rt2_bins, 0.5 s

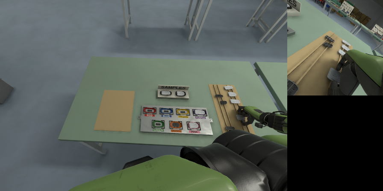R 224 -654 1, 1 3 -100, 95 -32 0, 18, tips 17 24 106, 17 70 106, 6 44 72, -10 40 64. Base. Camera 116 -21 700, 52 -16 -84, -29 -96 0

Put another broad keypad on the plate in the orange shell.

0 136 130 141 137 132 135 222 128 130 127 128 126 128 128 128 124 128 128 124 128 128 128
